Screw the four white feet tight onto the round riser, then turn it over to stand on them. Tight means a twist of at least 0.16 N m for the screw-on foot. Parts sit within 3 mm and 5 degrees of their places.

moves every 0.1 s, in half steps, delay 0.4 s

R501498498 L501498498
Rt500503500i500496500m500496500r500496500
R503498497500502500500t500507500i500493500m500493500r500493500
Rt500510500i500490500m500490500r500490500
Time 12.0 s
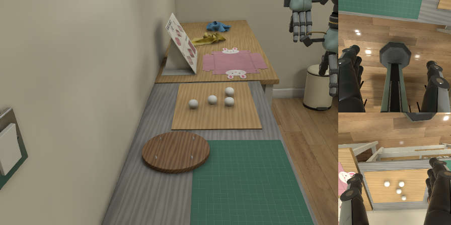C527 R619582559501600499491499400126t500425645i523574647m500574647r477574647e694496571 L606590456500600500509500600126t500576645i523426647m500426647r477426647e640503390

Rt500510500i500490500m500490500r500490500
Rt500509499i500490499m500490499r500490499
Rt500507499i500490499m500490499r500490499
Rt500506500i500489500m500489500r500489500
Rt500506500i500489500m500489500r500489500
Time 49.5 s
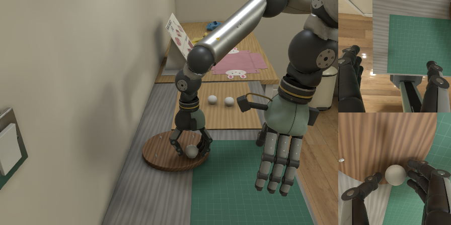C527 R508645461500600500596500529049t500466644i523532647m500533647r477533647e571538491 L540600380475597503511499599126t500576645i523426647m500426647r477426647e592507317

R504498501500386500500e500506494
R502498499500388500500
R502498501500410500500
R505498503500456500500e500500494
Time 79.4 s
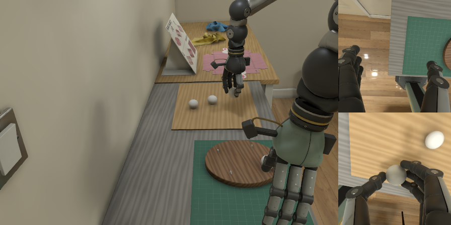C527 R557631538499600501474499597036t500475644i523520645m500529647r477519645e619531569 L538601359475597503511500599126t500576645i523426647m500426647r477426647e604517303

R515498391498468501500
R513500393500470500500e437488438
R513508400500470500500
R511514413500468500500
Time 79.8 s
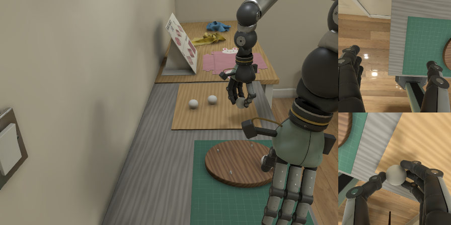C527 R560631513499600501452499588036t500475644i523520645m500529647r477519645e607529561 L538601359475597503511500599126t500576645i523426647m500426647r477426647e604517303

R509520434500468500500
R505518456498472501500
R506510477498482501500
hold
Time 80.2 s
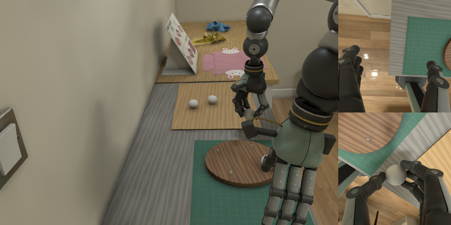C527 R562632493499600501435499576036t500475644i523520645m500529647r477519645e594527548 L538601359475597503511500599126t500576645i523426647m500426647r477426647e604517303

hold
hold
hold
R502500501
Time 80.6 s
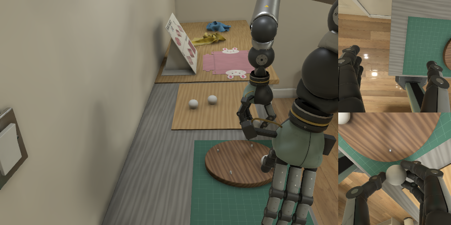C527 R563636480500600500420499560036t500475644i523520645m500529647r477519645e587529540 L538601358475597503511499599126t500576645i523426647m500426647r477426647e604517303

R497502490
R489506470
R484510461
R484516463
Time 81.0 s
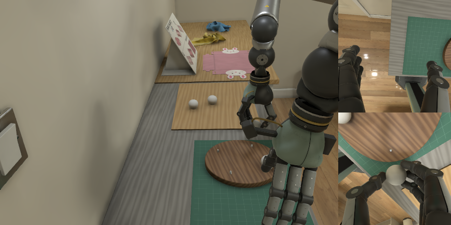C527 R563636479499600500419499559036t500475644i523520645m500529647r477519645e587529541 L538601358475597503511499599126t500576645i523426647m500426647r477426647e604517303

R488518474
R496520489
R502516499
R502512501
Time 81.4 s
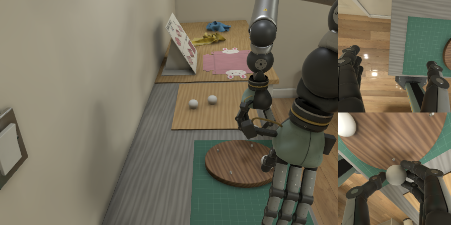C527 R560638473499600500419499559036t500475644i523520645m500529647r477519645e584530536 L538601358475597503511499599126t500576645i523426647m500426647r477426647e604517303

R502510501
R502508501
R501506502
R501506502t500508499i500499500m500486497r500499500
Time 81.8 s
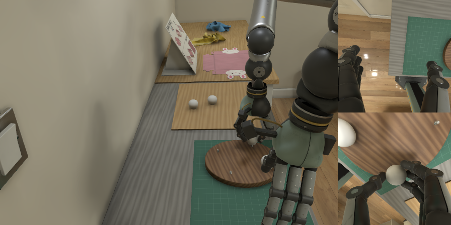C527 R559642471499600500419499559036t500475644i523520645m500529647r477519645e581533532 L538601358475597503511499599126t500576645i523426647m500426647r477426647e604517303

R502506501
hold
hold
hold
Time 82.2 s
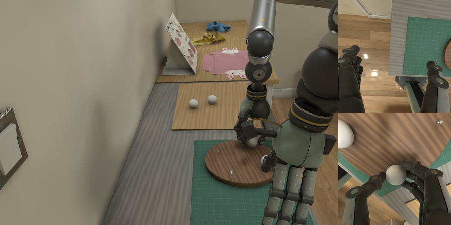C527 R559644470499600500419499559036t500475644i523520645m500528647r477519645e581534531 L538601358475597503511499599126t500576645i523426647m500426647r477426647e604517303

R501502502499548498500m500488497
R500502500499596498500t500507498i500501500m500489497e498516499
R500502500498614499500t500506498
R498502501498618499500r500501500
R498500501498620501500m500488497
